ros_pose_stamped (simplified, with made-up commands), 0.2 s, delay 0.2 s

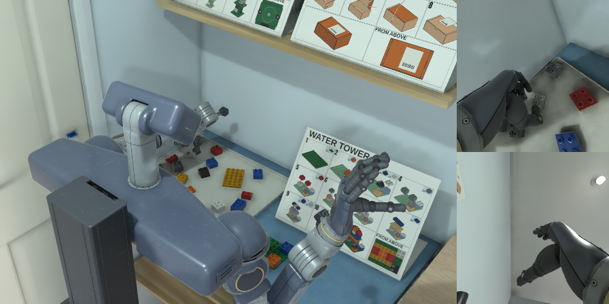R 294 -414 530, 53 -74 42, -13 41 90, 96, tips 15 -12 123, 21 106 124, 4 106 125, -13 107 122, -28 104 102. L 629 455 31, 0 0 -100, -18 -98 0, 18, tips 17 -24 107, 17 -70 107, 6 -44 74, -10 -40 66, -22 -39 60. Base. Camera -584 -744 1229, 62 53 -58, 65 -76 1
right_pose: {position: {x: 0.2937, y: -0.4140, z: 0.5300}, orientation: {x: 0.503, y: 0.198, z: 0.204, w: 0.816}}
right_gripper: {position: 0.0960}
right_thumb: {thumb_x: 0.0150, thumb_y: -0.0121, thumb_z: 0.1231}
right_index: {index_x: 0.0211, index_y: 0.1057, index_z: 0.1242}
right_middle: {middle_x: 0.0039, middle_y: 0.1063, middle_z: 0.1253}
right_ring: {ring_x: -0.0125, ring_y: 0.1067, ring_z: 0.1216}
right_little: {little_x: -0.0282, little_y: 0.1044, little_z: 0.1022}
left_pose: {position: {x: 0.6286, y: 0.4546, z: 0.0312}, orientation: {x: -0.996, y: 0.090, z: 0.000, w: 0.000}}
left_gripper: {position: 0.0183}
left_thumb: {thumb_x: 0.0172, thumb_y: -0.0235, thumb_z: 0.1066}
left_index: {index_x: 0.0171, index_y: -0.0701, index_z: 0.1074}
left_middle: {middle_x: 0.0062, middle_y: -0.0436, middle_z: 0.0744}
left_ring: {ring_x: -0.0097, ring_y: -0.0405, ring_z: 0.0660}
left_little: {little_x: -0.0216, little_y: -0.0392, little_z: 0.0600}
base: {forward: 0.0000, left: 0.0000, turn_left: 0.000}

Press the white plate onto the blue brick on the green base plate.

right_pose: {position: {x: 0.2938, y: -0.4140, z: 0.5300}, orientation: {x: 0.503, y: 0.198, z: 0.204, w: 0.816}}
right_thumb: {thumb_x: 0.0149, thumb_y: -0.0120, thumb_z: 0.1231}
right_index: {index_x: 0.0211, index_y: 0.1056, index_z: 0.1243}
right_ring: {ring_x: -0.0126, ring_y: 0.1067, ring_z: 0.1216}
left_pose: {position: {x: 0.6284, y: 0.4538, z: 0.0102}, orientation: {x: -0.996, y: 0.090, z: 0.000, w: 0.001}}
left_gripper: {position: 0.0186}
left_thumb: {thumb_x: 0.0172, thumb_y: -0.0234, thumb_z: 0.1066}
left_index: {index_x: 0.0169, index_y: -0.0707, index_z: 0.1078}
left_middle: {middle_x: 0.0062, middle_y: -0.0437, middle_z: 0.0747}
left_ring: {ring_x: -0.0098, ring_y: -0.0406, ring_z: 0.0661}
left_little: {little_x: -0.0213, little_y: -0.0388, little_z: 0.0603}
base: {forward: 0.0000, left: -0.0001, turn_left: 0.000}
